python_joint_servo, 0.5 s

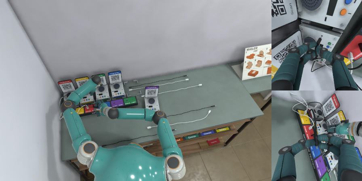R joints 102 7 -70 88 -144 56 -85, 447 329 187, 45 71 -55, 76 1 64, 5, tips 0 -13 129, 12 10 130, -12 10 130. L joints 96 66 -81 69 -110 85 -123, 626 457 105, 13 45 -88, -84 -42 -34, 0, tips 0 4 144, 12 -9 146, -12 0 145. Torso joints 438. Base. Camera -235 -91 1388, 59 11 -80, 16 -99 -1
right.servo_j([1.782, 0.126, -1.221, 1.539, -2.510, 0.970, -1.476])
right.gripper.move(0.005)
right.move_thumb(0.000, -0.013, 0.129)
right.move_index(0.012, 0.010, 0.130)
right.move_middle(-0.012, 0.010, 0.130)
left.servo_j([1.672, 1.153, -1.419, 1.205, -1.919, 1.476, -2.140])
left.gripper.move(0.000)
left.move_thumb(0.000, 0.004, 0.144)
left.move_index(0.012, -0.009, 0.146)
left.move_middle(-0.012, 0.000, 0.145)
torso.move(0.438)
base.move(0.000, 0.000, 0.000)

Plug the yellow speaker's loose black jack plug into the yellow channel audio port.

right.gripper.move(0.000)
right.move_thumb(0.000, -0.008, 0.127)
right.move_index(0.012, 0.005, 0.127)
right.move_middle(-0.012, 0.006, 0.128)
left.servo_j([1.659, 1.148, -1.425, 1.203, -1.931, 1.463, -2.132])
left.move_thumb(0.000, -0.013, 0.134)
left.move_index(0.012, 0.007, 0.139)
left.move_middle(-0.012, 0.012, 0.138)
